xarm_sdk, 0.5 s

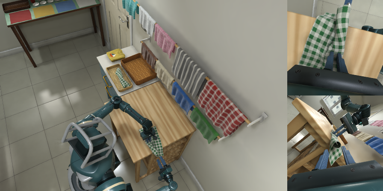R 461 -125 5, 8 100 0, 37 -3 93, 42. L 457 45 22, 1 -17 -98, -100 1 -1, 12. Base. Camera 76 -468 1510, 30 50 -81, 88 -48 3
right.set_servo_cartesian([461.1, -124.8, 5.3, 89.8, -21.8, 175.8])
right.set_gripper_position(327)
left.set_servo_cartesian([457.1, 44.6, 22.5, -179.3, -9.9, -90.6])
left.set_gripper_position(90)
base.move(0.0, 0.0, 0.0)

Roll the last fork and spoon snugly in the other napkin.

right.set_servo_cartesian([461.8, -123.7, 5.4, 89.9, -15.7, 176.2])
right.set_gripper_position(396)
left.set_servo_cartesian([457.1, 44.5, 23.5, -179.3, -9.8, -90.6])
base.move(0.0, 0.1, 0.0)
